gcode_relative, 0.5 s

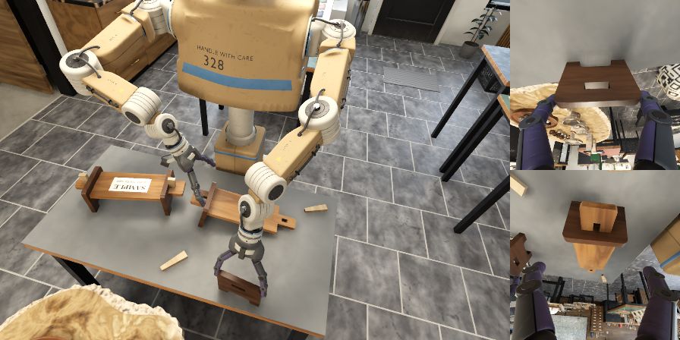R 340 -14 169, -5 49 -87, -99 -15 -3, 126, tips 0 -83 141, 0 82 142. L 592 159 101, 42 -6 -91, 15 99 1, 120, tips 0 74 146, 0 -63 147. Base. Camera 889 237 872, -67 -13 -73, -24 97 5

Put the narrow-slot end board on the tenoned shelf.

T1 G91 G1 X0.0 Y0.0 Z0.0 A0.0 B0.0 C0.0 S125.7
T2 G91 G1 X0.1 Y-0.3 Z25.5 A0.0 B0.0 C0.0 S104.7
